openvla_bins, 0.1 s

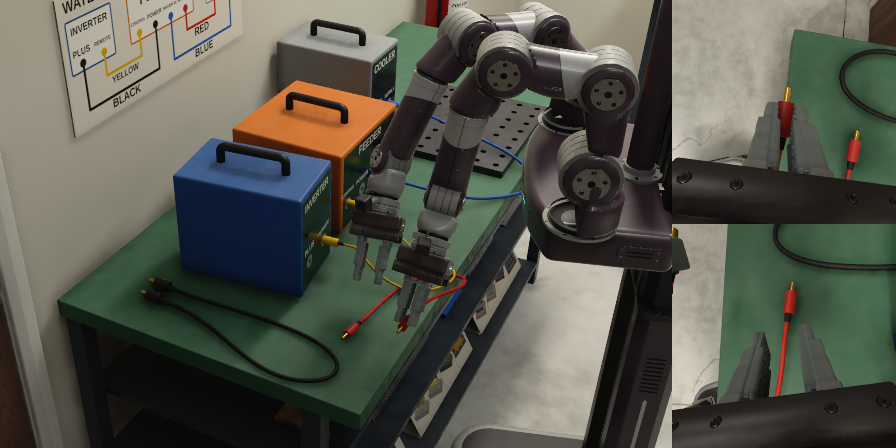R 61 100 1747, -19 98 -4, -95 -18 26, 30. L 126 167 1629, -30 95 2, -87 -28 40, 14. Base. Camera 2019, 2 -83 -55

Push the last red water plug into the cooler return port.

127 129 127 128 128 128 82 129 126 127 127 128 128 1 128 128 128
